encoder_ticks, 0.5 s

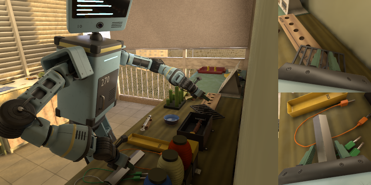R joints 30 80 -63 116 -86 29 -59, 288 -304 24, 16 57 -81, 96 -28 0, 65. L joints 81 38 -87 81 -159 68 90, 657 325 135, 68 38 -63, 48 -88 0, 26. Torso joints 493. Base. Camera 591 -940 609, -30 90 -32, 95 30 -6
2385,2957,1335,3372,1066,2372,1377,65,2967,2481,1054,2967,240,2827,3077,26,493,0,0,2048

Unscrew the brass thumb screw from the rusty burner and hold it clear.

2413,3010,1363,3448,1047,2405,1459,65,2967,2481,1054,2967,240,2826,3077,25,493,0,0,2048
